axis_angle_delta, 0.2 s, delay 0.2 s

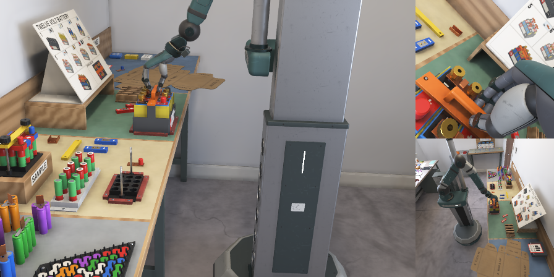R 13 519 960, -2 2 -100, -4 100 2, 7, tips 15 35 124, 22 57 125, 5 56 124. Base. Camera -1615 323 1431, 93 0 -37, 2 -100 4

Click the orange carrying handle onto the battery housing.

position: -0.1 -0.1 -0.7; rotation: -1.00 -0.01 0.01 0.8; gripper: 0.0; thumb: 0.5 3.9 -2.1; index: -0.3 -2.6 -1.4; middle: 0.0 -1.3 -0.6
